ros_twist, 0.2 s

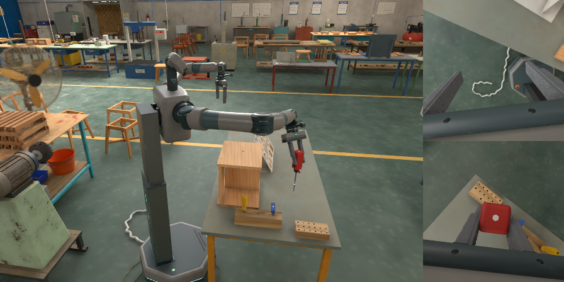R 604 -539 407, 0 -50 -87, -100 1 -1, 42. L 554 422 489, 0 0 -100, 0 -100 0, 128. Base. Camera -354 -1663 1220, 33 84 -44, 93 -37 -1

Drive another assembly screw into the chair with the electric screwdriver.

right_twist: {linear: {x: -0.071, y: 0.181, z: 0.128}, angular: {x: 0.00, y: 0.04, z: -0.28}}
right_gripper: {position: 0.032}
left_twist: {linear: {x: 0.000, y: 0.002, z: -0.001}, angular: {x: 0.00, y: 0.00, z: 0.00}}
left_gripper: {position: 0.128}
cmd_vel: {linear: {x: 0.000, y: 0.000}, angular: {z: 0.00}}
